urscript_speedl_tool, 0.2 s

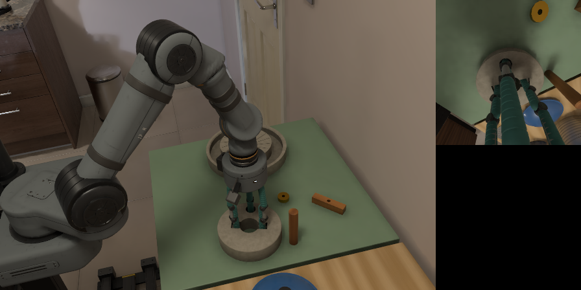R -7 771 704, 0 100 0, 92 0 38, 58. Camera 1593, -7 60 80, 99 11 0

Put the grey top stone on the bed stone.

speedl(in_tool([0.001, 0.000, -0.001, 0.00, 0.00, 0.00]), a=5)
rq_move(220)
